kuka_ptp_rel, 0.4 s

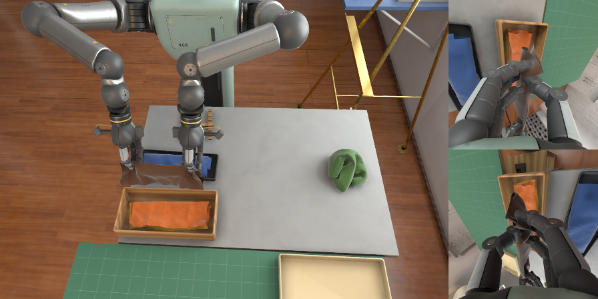R joints 126 35 -114 105 -67 3 -21, 629 -164 984, 46 6 -89, -89 0 -46, 0, tips 0 -3 145, 23 -4 143, 0 14 149, -23 0 145. L joints 122 15 -107 96 -71 2 -9, 627 24 983, 47 -4 -88, 88 0 47, 0, tips 0 6 144, 23 3 143, 0 -10 150, -23 4 144. Torso joints 606. Base. Camera 1128 190 1870, -54 -6 -84, -6 100 -4

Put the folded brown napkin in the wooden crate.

R: PTP_REL {A1 0.08, A2 -0.04, A3 0.05, A4 0.14, A5 -0.08, A6 -0.02, A7 0.16}
L: PTP_REL {A1 0.09, A2 0.13, A3 0.02, A4 0.36, A5 -0.03, A6 -0.22, A7 0.18}
SET_base({forward 31.8, left -17.4, turn_left -0.07})
